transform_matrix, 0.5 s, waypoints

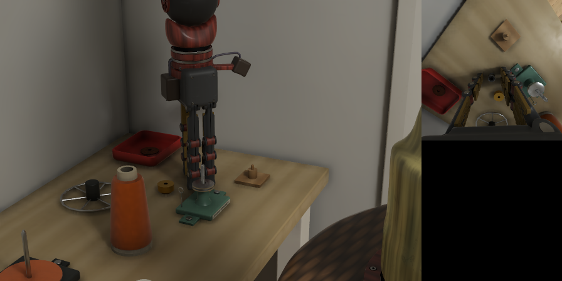R 601 -329 23, 0 0 -100, -87 49 0, 42. Base. Camera -81 457 496, 59 -71 -38, -78 -63 -1
matrix: -0.489 -0.872 0.001 0.601 -0.872 0.489 -0.004 -0.329 0.002 -0.003 -1.000 0.023; gripper: 0.042
base: 0.000 0.000 0.000

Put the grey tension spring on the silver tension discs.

matrix: -0.490 -0.872 0.002 0.602 -0.872 0.490 -0.007 -0.330 0.005 -0.005 -1.000 0.023; gripper: 0.012
base: -0.001 0.001 0.000
